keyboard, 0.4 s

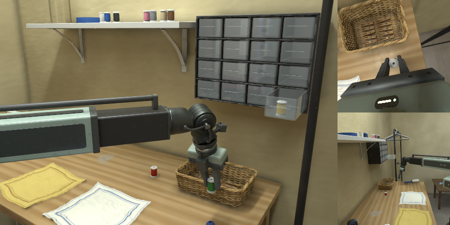R 137 482 863, 19 94 29, 84 0 -55, 27. Camera 1363, 0 27 96, 100 0 0

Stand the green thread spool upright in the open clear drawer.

> r41 x6
